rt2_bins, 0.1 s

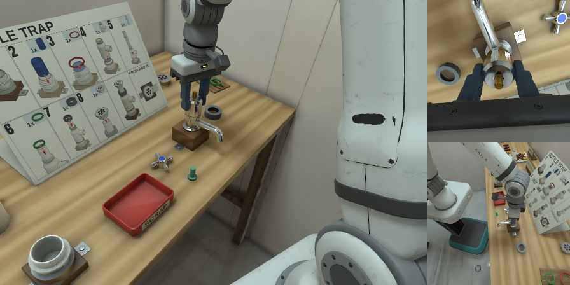R 557 -53 940, 0 0 -100, -11 99 0, 40. Camera 51 268 1332, 59 -47 -65, -53 -84 12

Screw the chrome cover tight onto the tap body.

0 128 128 128 128 128 128 128
